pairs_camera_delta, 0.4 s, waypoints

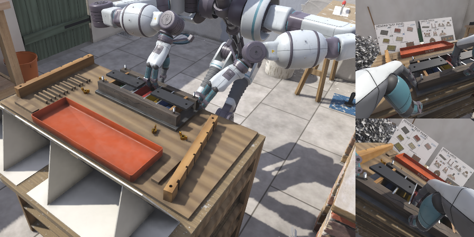R -83 -152 1332, -5 80 60, -57 47 -67, 25, tips 22 36 153, 30 81 155, 5 82 154. L 118 -83 1261, -39 57 73, 57 -47 67, 48, tips 21 -23 153, 29 -92 154, 6 -92 154. Base. Camera 1571, 4 -80 -60

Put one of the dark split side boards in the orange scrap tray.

R: position x=+0 y=-1 z=-1 rotation rx=+0.2 ry=-0.1 rz=+0.2 grip=-18 thumb thumb_x=+3 thumb_y=+28 thumb_z=-10 index index_x=-1 index_y=-22 index_z=-7 middle middle_x=+1 middle_y=-12 middle_z=-4 | L: position x=-1 y=-2 z=-1 rotation rx=-0.4 ry=+0.1 rz=+0.2 grip=+1 thumb thumb_x=+0 thumb_y=+0 thumb_z=+1 index index_x=+1 index_y=-2 index_z=+1 middle middle_x=+0 middle_y=+0 middle_z=+0 | base forward=+0 left=+0 turn_left=+0.0
